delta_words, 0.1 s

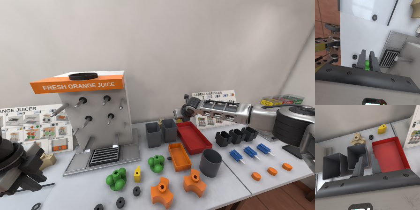R 135 354 568, -14 73 67, 98 -1 21, 20. L -366 353 191, -2 99 15, -23 -15 96, 12. Base. Camera 542, 0 42 91, 100 0 0

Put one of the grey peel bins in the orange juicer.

R left 7 down 19 away 12 tipaway 2 L left 2 up 2 near 3 tipaway 0 B500500500
